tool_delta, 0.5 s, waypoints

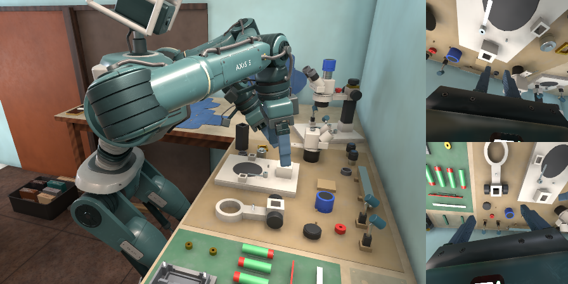R 141 280 579, 17 99 1, -3 0 100, 98. L 176 356 791, 58 81 -5, 9 0 100, 28. Base. Camera 472, 0 41 91, 100 1 0

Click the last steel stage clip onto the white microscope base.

R500500500 L430622522528491537500 B500500500
